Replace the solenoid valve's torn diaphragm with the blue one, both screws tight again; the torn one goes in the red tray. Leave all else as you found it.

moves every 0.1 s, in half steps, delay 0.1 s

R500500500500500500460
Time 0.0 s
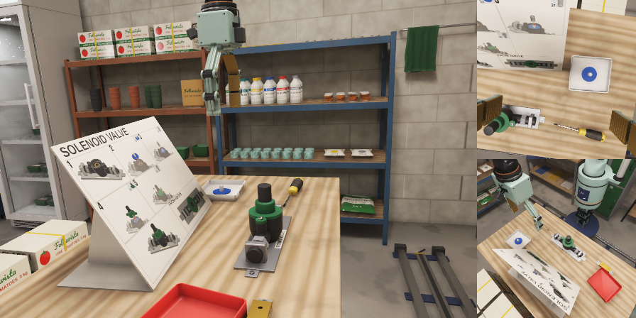C514 R495523482500600500527500596176e592374464

R502502501498502499460
R507506504495506497460
R515514510487512494460
R524522518481520492460
R533530526474528488460
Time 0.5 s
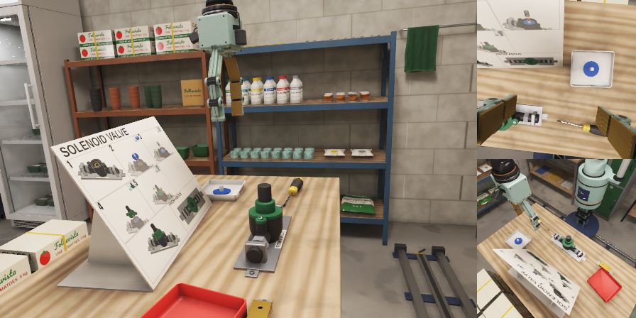C514 R497525483503600494534505594132e591375466

R539536528468532484460
R541538529465534484460
R542538530465536484460
R544538531465536484465
R543540533463536483500
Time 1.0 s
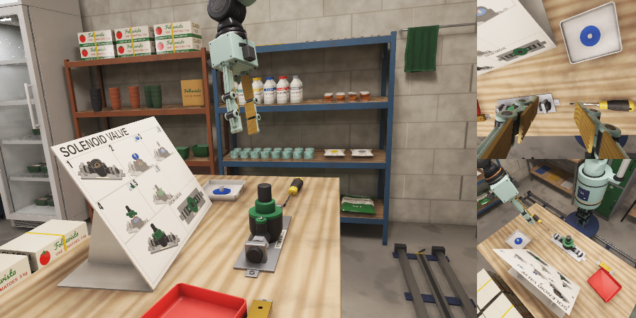C514 R508534491509593464563523574060e586382484

R544538531465536484500
R544538531465536484500
R544538531465536484500
R545538534465534484500
R546536532465534484500
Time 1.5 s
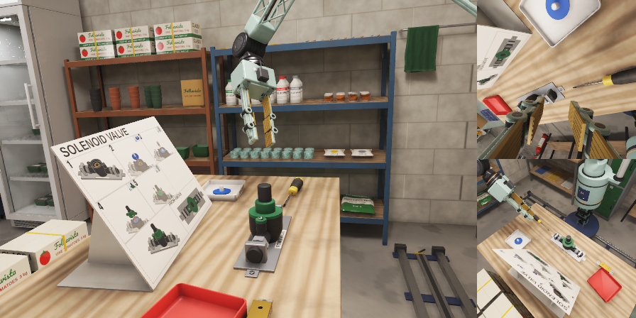C514 R520545500504575433587531539046e585395509

R546534532466536482500
R547534534466536482500
R547534534467534485500
R548540536467534485500
R551546539468534484500
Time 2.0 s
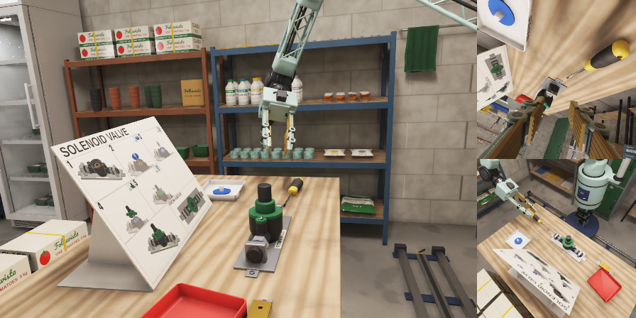C514 R532554509487550415597523498046e588410535

R551550539468534484500
R548550536471530486500
R542546530474526488500
R534540525481520490500
R524530518487514494500
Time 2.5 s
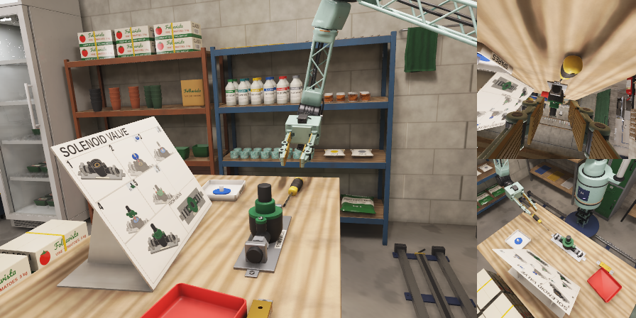C514 R545567519466528410594505466046e597431560

R515518510493508496500
R508510506498504496500
hold
hold
hold
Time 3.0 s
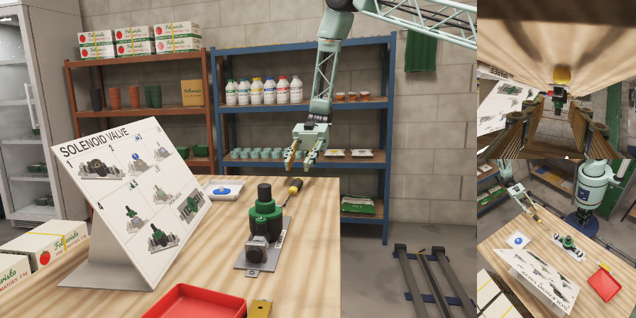C514 R548571521461525411592500460046e601438567

R499504497497498501500
R499512494493498503500
R497524491486498507500
R497532486480496508500
R496540488480496508500
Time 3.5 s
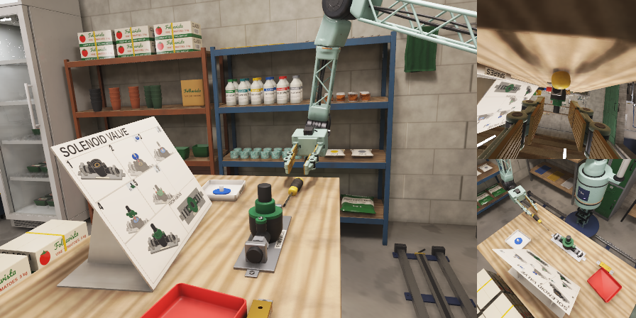C514 R548574519462517409592500462046e599444569

R497540486484498506500
R497538491491500503500
R497532493
R499524497
R501516498
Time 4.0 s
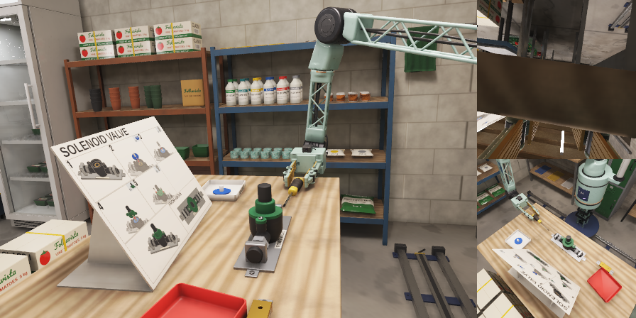C514 R547584517464507407593500464046e594463573

R500508500
hold
R500500500500500500460
R500500500500500500460
R500500500500500500460
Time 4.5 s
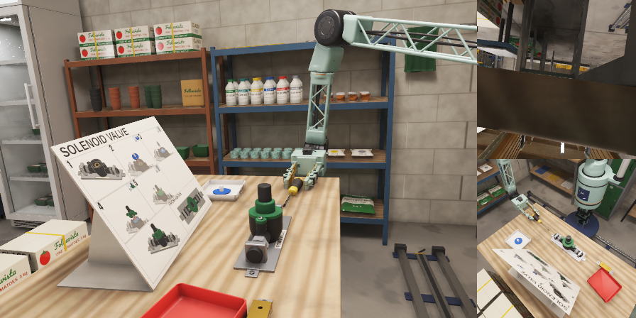C514 R547586517464507407593500463046e593465574

R500498500500500500460
R500500500500500500490
R500500500500500500490
R500500500500500500490
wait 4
R500490500
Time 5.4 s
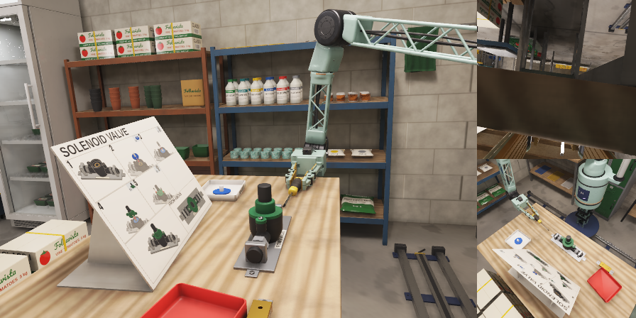C514 R547586517464507407593500463032e593465574

R498474499501500498500
R499452494506502494500
R497436491513502492500
R495430485518500488500
R493434481523498484500
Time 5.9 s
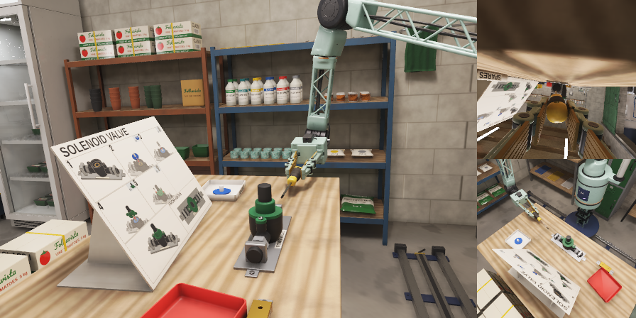C514 R546575515462515409592498461032e595451570

R491438477524498482500
R489440476522502481500
R489440473520504480500
R488440471522504478500
R487440465522504478500
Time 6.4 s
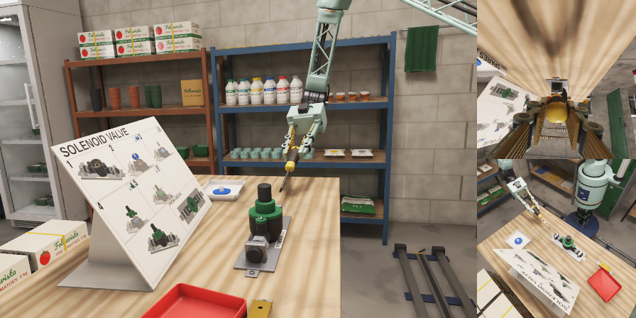C514 R544558508465541416590490457032e599416551

R485440461523506477500
R484440456521510475500
R481440452521512475500
R479440448519512474500
R479440441520514473500
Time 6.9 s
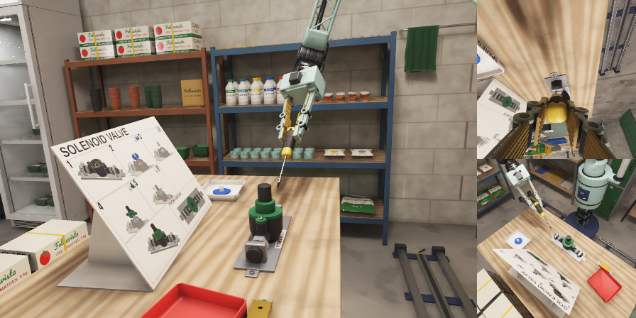C514 R539542497470565430582480446032e605386521

R475440436523516472500
R474446430524516475500
R472452429524518478500
R472458429522518481500
R476464431521518483500
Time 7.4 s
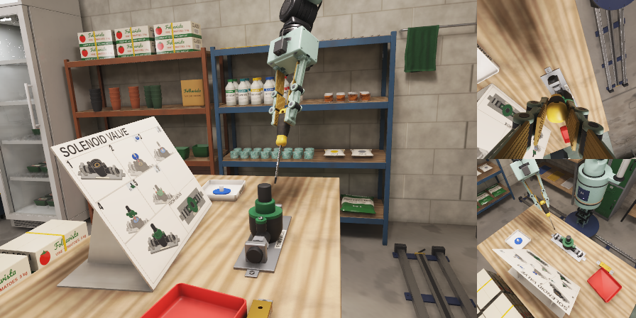C514 R532527478479585452566475429032e614365487

R475468436518518483500
R475472436518518483500
R477478437520518484500
R477482437520518487500
R476482439519518489500
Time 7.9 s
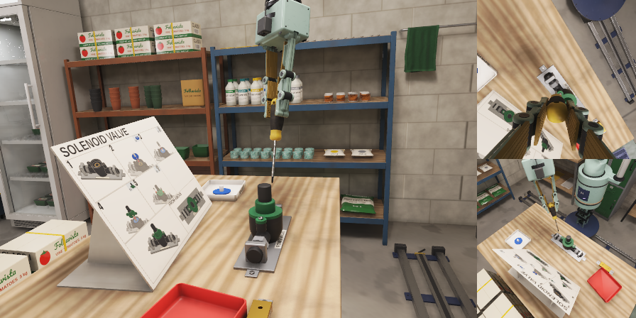C514 R525520460488596474549483415032e619358464

R476484439520518487500
R474488437520520487500
R478490442519518489500
R483492453515514491500
R488494468511510495500
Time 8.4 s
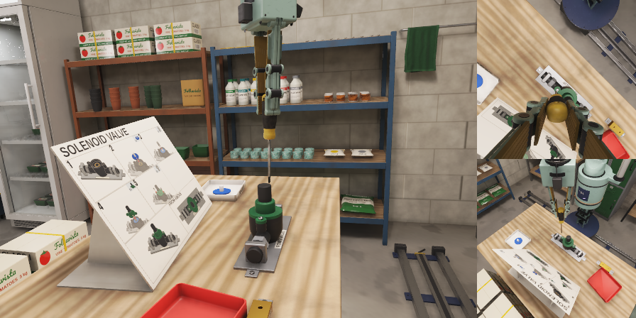C514 R519516444497600496532497405032e615359448

R492498480504506498500
R498500492
hold
hold
R500498500501500498500
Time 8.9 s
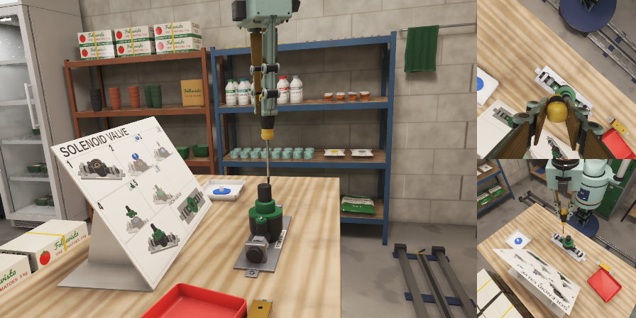C514 R518516440499600499529499404032e613360444

hold
R500500500
R500502500
R500506500500494500500
R500512500500484500500
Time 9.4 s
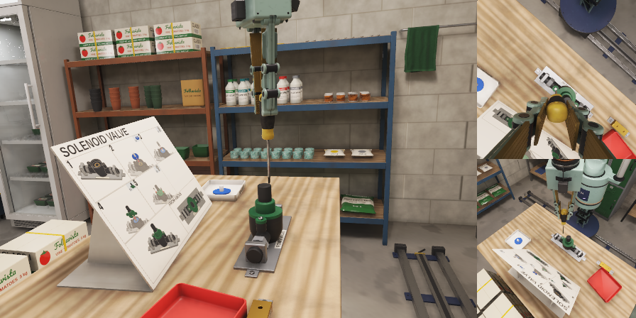C514 R518516440500600499529500404032e612360444

R500520500501470498500
R501528498503462499500
R501536498502468501500
R503536499500478500500
R499528502
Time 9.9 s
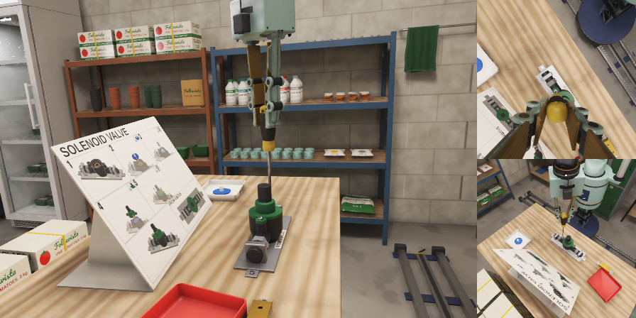C514 R518523440500600501554500416032e608362443

R500520500500498500500
R500512500
R500512500
R500514500
R500516500500492500500
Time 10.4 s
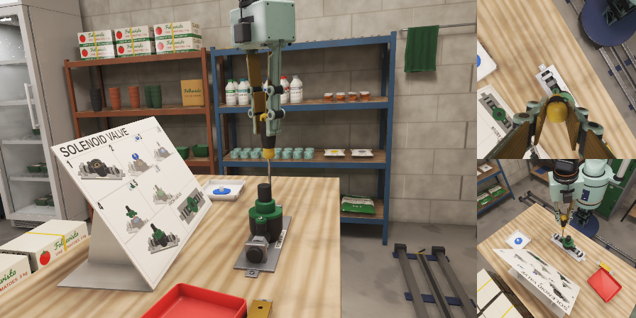C514 R518526440501600501556500417032e606364443

R502516501500462500500
R502516501500434500500
R503516502500422500500
R503516502500418500500
R501516503500418500500
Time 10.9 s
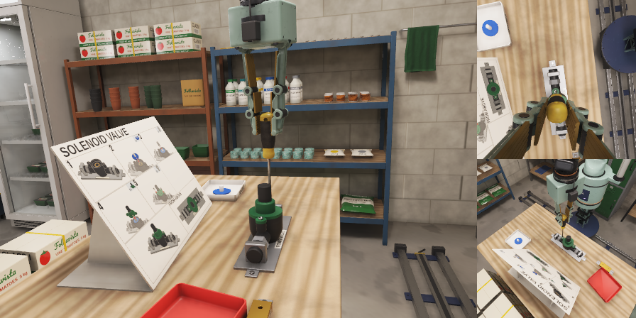C514 R518526441500600501589500454032e606364443

R501516503500420500500
R501516503500420500500
R501516503500420500500
R499516502500418500500
R497516501500418500500
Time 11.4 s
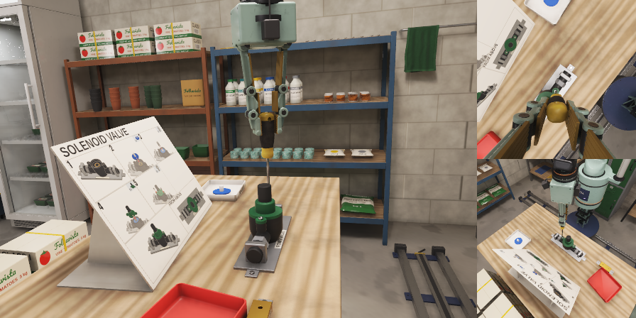C514 R518526441500600500596500529032e606364444

R498516499500420500500
R500516500500420500500
R500516500500418500500
R500516500500418500500
R501516498500420500500
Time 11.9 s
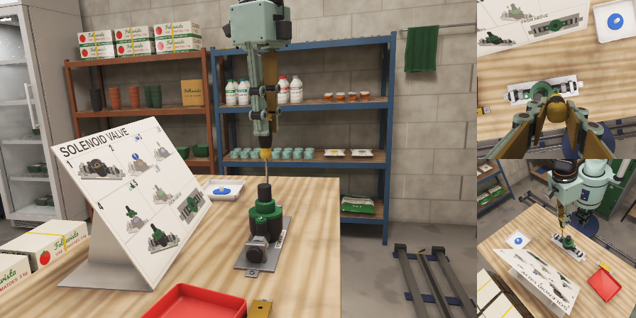C514 R518526441501600501548499588032e606364443

R501516498500420500500
R501516498498418499500
R503516499498418499500
R503516499498420499500
R503516499499420497500
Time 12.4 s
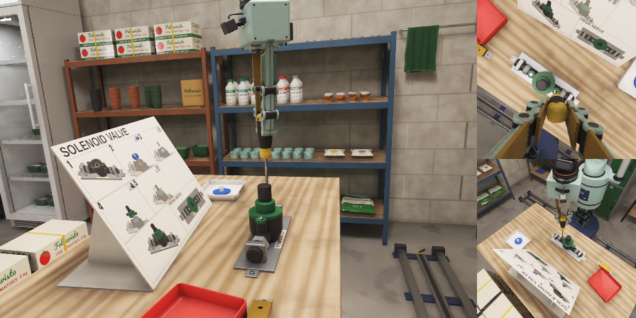C514 R518526441499600501473499596032e606364443

R503516499499418497500
R503516499499418497500
R504516501499420497500
R503516499501420496500
R503516499501418496500
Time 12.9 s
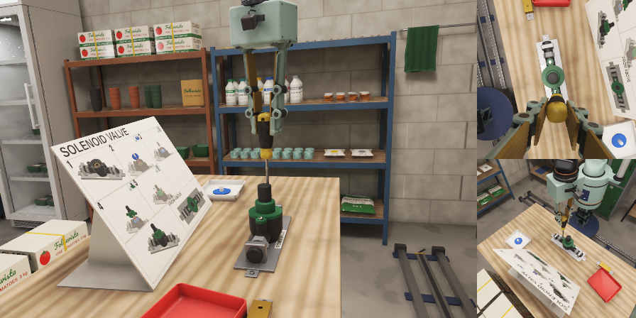C514 R518526441499600501414499550032e607363443

R503516499499420497500
R504516501499420497500
R504516501501418496500
R503516499501418496500
R502516501501420496500
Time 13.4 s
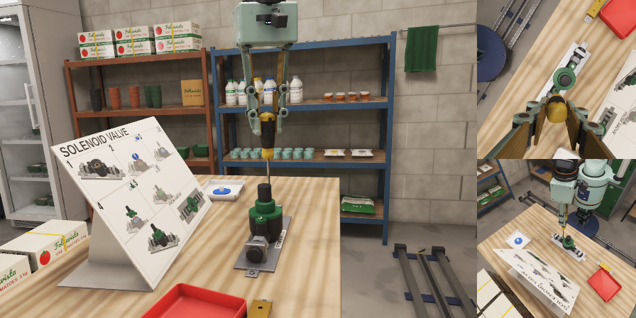C514 R518526441499600500403499476032e607363443

R503516502501420496500
R503516502502418497500
R502516501502418497500
R502516501502422497500
R502516501502428497500
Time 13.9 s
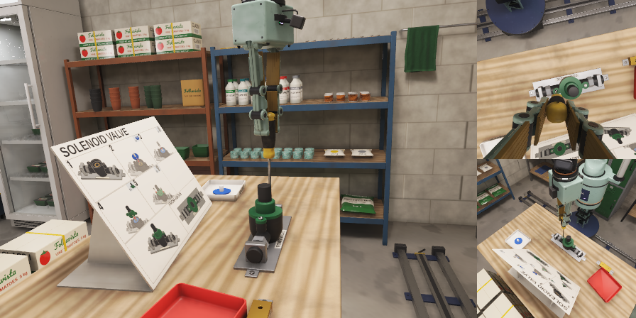C514 R518526441499600500448500415032e607363444

R503516502501448498500
R503516502501476498500
hold
hold
R498502499
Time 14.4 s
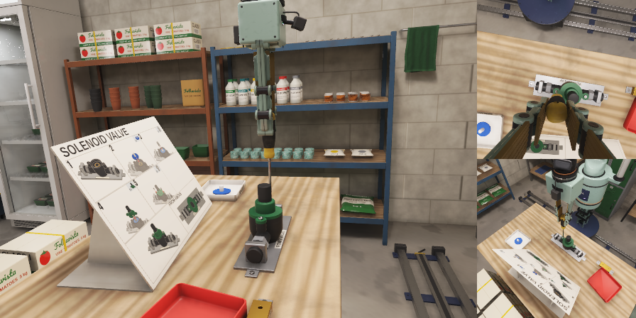C514 R518526441499600500476499403032e607363444

R495490497501506498500
R496486499501534498500
R497488501502566501500
R499494502502580501500
R501496503500580500500
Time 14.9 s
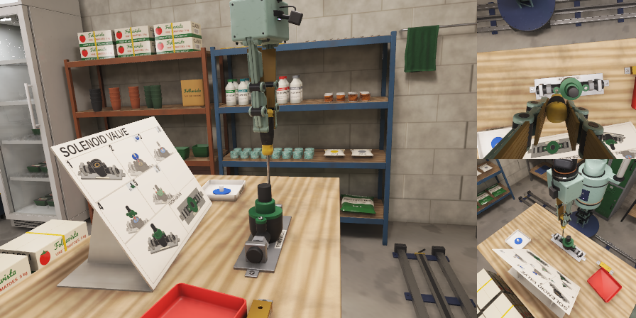C514 R517524441500600501445501417032e607363443

R499496504500580500500
R501494503500580500500
R502494501500580500500
R502496501502580501500
R502496501500580500500
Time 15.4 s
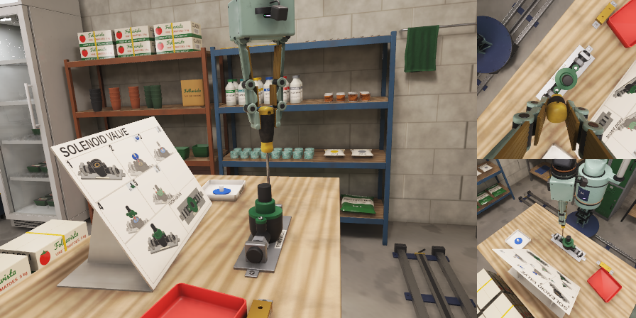C514 R517523442500600500402500479032e608363444

R502496501500578500500
R501496503500578500500
R502496501500578500500
R503494499500578500500
R503494499500578500500
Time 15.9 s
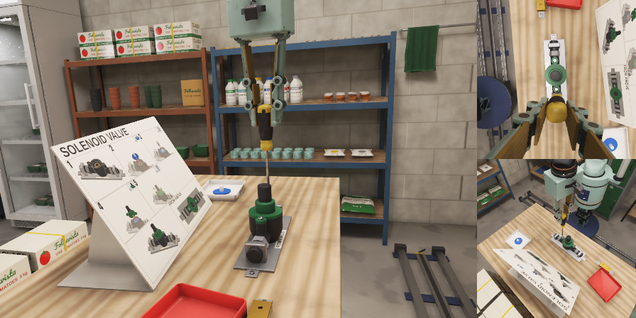C514 R518522442500600500415500552032e609362444

R503496499502578501500
R502496501500578500500
R503496499500578500500
R501496498500578500500
R501496498500578500500
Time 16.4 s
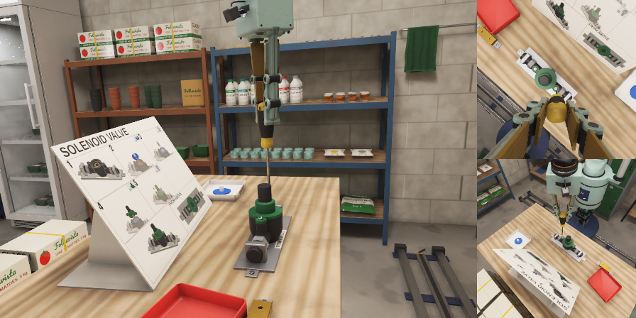C514 R519521442500600500473500596032e610362444

R501494498500578500500
R501494498500578500500
R502494497500580500500
R501496498500580500500
R499496497500578500500
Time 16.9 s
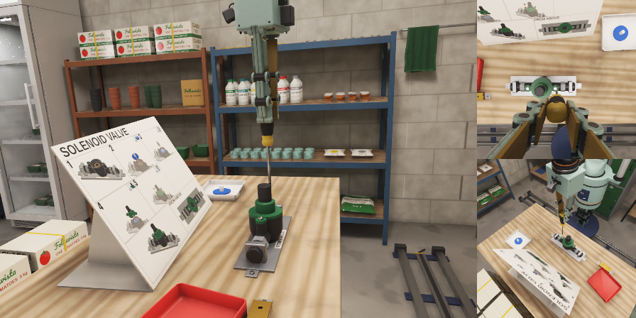C514 R519519441501600500547499588032e611361444

R499496497500578500500
R499496497500578500500
R499494497502578501500
R499494497502578501500
R499496497500578500500
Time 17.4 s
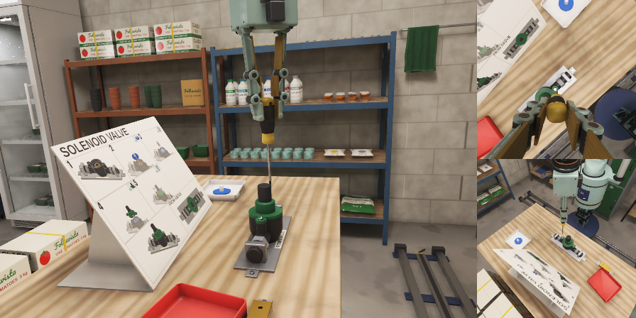C514 R519518441500600501595499532032e611361443

R498496499500578500500
R498496499500578500500
R498496499500578500500
R498496499500578500500
R497496501500578500500
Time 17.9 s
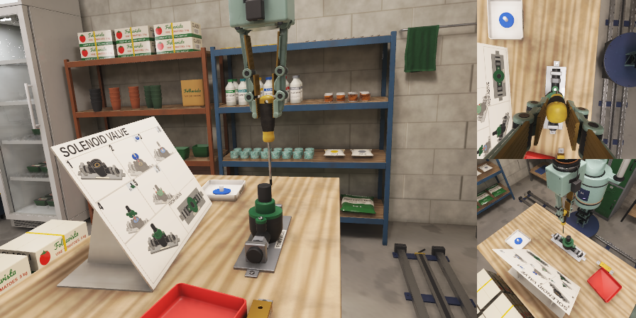C514 R518517440501600500591499458032e611361443

R497494501502578501500
R497494501502578501500
R498496499502572501500
R497496501499566502500
R500498500499542502500
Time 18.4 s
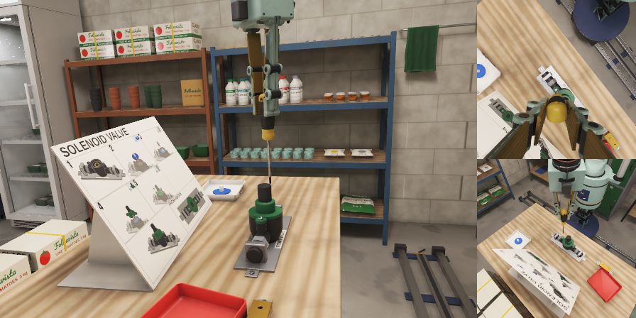C514 R518516440500600501540501408032e612361443

R500498500500514500500
hold
hold
R500502500500494500500
R500502500500484500500
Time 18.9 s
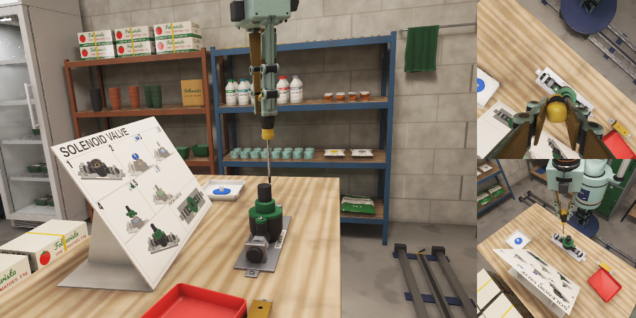C514 R518516440500600501529500404032e612361443

R500506500500470500500
R502508501500458500500
R502512501500446500500
R500512500500436500500
R500514500500432500500
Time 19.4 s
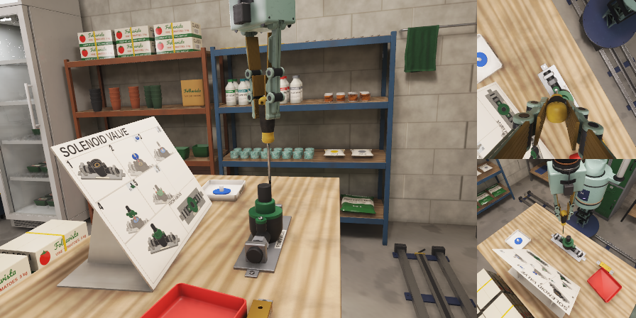C514 R518518440500600501563500422032e611361443

R502514501500434500500
R502512501500438500500
R500512500498446499500
R498518499498460499500
R500526500500476500500
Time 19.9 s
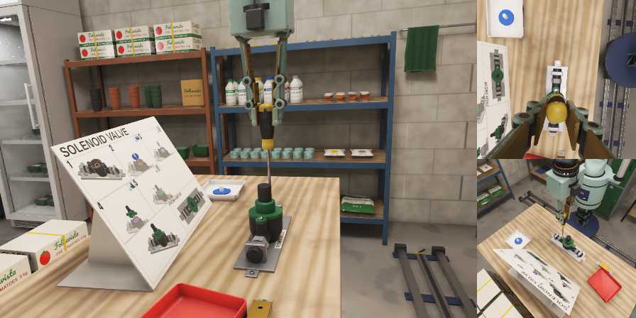C514 R518522441500600500595500470032e609362443

R500524500500488500500
R500518500
R500514500
R500512500
R503512499
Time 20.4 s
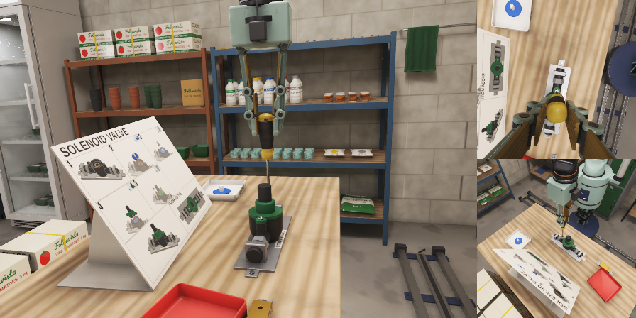C514 R518527440500600500597500478032e606364443

R502514501501494498500
R502514501501466498500
R503514502501436498500
R503514502501422498500
R503514502500418500500
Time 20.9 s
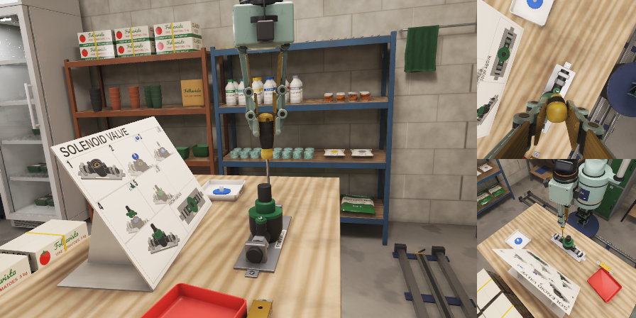C514 R518527441500600500599500510032e606364443

R503514502499418497500
R501514503499418497500
R501514503501418498500
R502514501501418498500
R502512501501420498500
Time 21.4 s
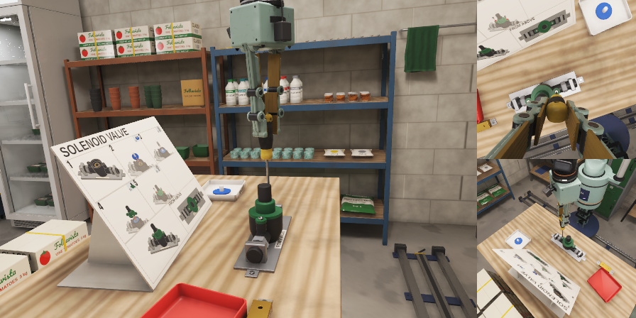C514 R518527441499600500563501578032e606364444

R499510502501420498500
R499510502501418498500
R500510500501418498500
R502510501503418499500
R503510499502418501500
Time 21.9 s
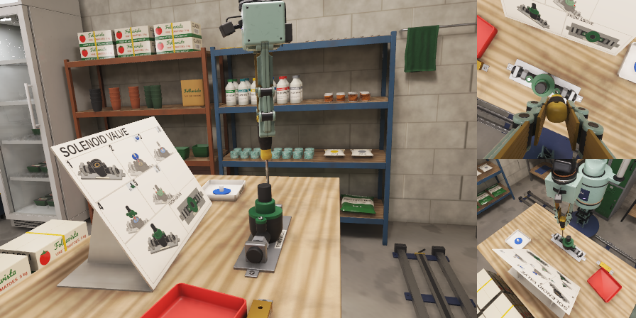C514 R518527441500600500490500600032e605364444

R502510501501420498500
R500510500501420498500
R500510500501418498500
R503510499500418500500
R503510499500418500500
